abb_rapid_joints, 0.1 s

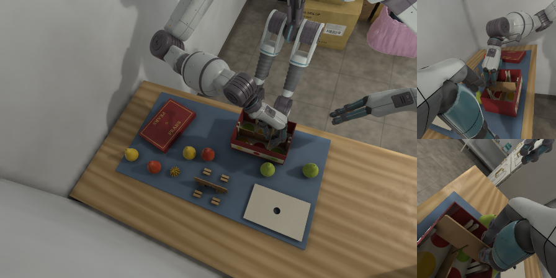R joints 72 22 -71 112 63 -61 -24, 524 195 135, 19 12 -97, -17 98 9, 0, tips 22 48 152, 30 65 154, 5 67 154. L joints -7 50 44 129 104 -86 -21, 385 401 274, -9 -33 -94, -72 67 -17, 119, tips 21 14 152, 30 -130 154, 6 -130 154. Torso joints 510. Base. Camera 929 300 965, -30 -34 -89, -55 83 -13
T_ROB_R: MoveAbsJ [71.7,22.4,-71.3,112.1,63.4,-61.1,-23.9], vmax, fine, tool0;
T_ROB_R: g_MoveTo 0.0;
T_ROB_R: Set_thumb [21.7,47.9,152.4];
T_ROB_R: Set_index [30.5,65.0,154.4];
T_ROB_R: Set_middle [5.3,66.8,153.8];
T_ROB_L: MoveAbsJ [-6.8,50.0,44.2,128.9,104.4,-85.6,-20.9], vmax, fine, tool0;
T_ROB_L: g_MoveTo 119.0;
T_ROB_L: Set_thumb [21.4,13.6,151.9];
T_ROB_L: Set_index [29.9,-129.7,153.6];
T_ROB_L: Set_middle [5.8,-130.2,154.5];
Set_torso [510.2];
Set_base [0.0,0.0,0.0];

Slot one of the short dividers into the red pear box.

T_ROB_R: MoveAbsJ [70.1,22.4,-72.2,110.8,62.2,-59.5,-25.3], vmax, fine, tool0;
T_ROB_R: Set_thumb [24.6,66.8,145.4];
T_ROB_R: Set_index [29.3,51.5,148.5];
T_ROB_R: Set_middle [6.2,60.8,150.7];
T_ROB_L: Set_thumb [21.3,13.5,151.9];
T_ROB_L: Set_index [29.9,-129.5,153.6];
T_ROB_L: Set_middle [5.8,-130.0,154.5];
Set_base [0.0,-0.1,0.0];
